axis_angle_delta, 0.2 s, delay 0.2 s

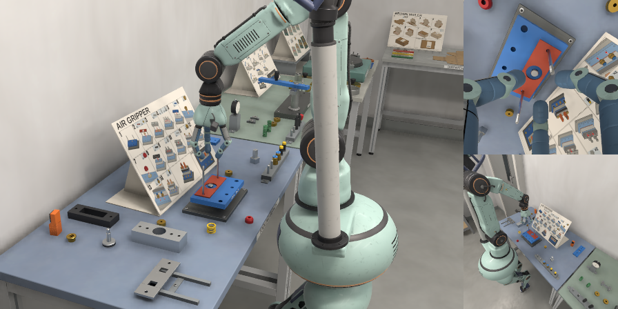R 284 47 190, 1 -1 -100, 100 -1 1, 35, tips 0 -27 146, 22 13 146, -21 12 146. Base. Camera -201 1256 768, 30 -86 -41, -94 -34 3

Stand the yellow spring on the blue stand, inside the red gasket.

position: -3.5 7.5 -4.7; rotation: 0.48 0.88 0.00 0.7; gripper: 4.0; thumb: 0.0 -0.1 0.1; index: 0.2 0.1 0.1; middle: -0.3 0.1 0.1
base: 0.0 0.0 0.0
